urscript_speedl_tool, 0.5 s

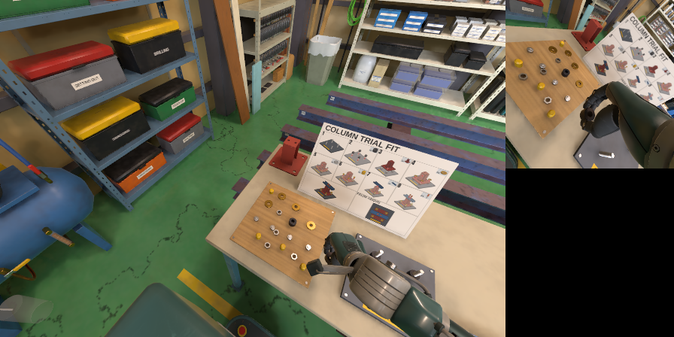R 219 579 180, 0 100 1, 17 -1 99, 20, tips 15 28 124, 24 62 125, 6 64 126, -10 43 56, -22 42 51. Base. Head 32 48. Camera 1559, 0 75 67, 100 0 0

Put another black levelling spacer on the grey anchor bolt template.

speedl(in_tool([-0.220, -0.061, 0.021, 0.02, 0.01, 0.04]), a=5)
rq_move(241)
set_thumb([0.000, 0.000, 0.000])
set_index([0.000, 0.000, 0.000])
set_middle([0.000, 0.000, 0.000])
set_ring([0.000, 0.000, 0.000])
set_little([0.000, 0.000, 0.000])
set_base([0.000, 0.000, 0.000])
set_head([0.00, 0.00])
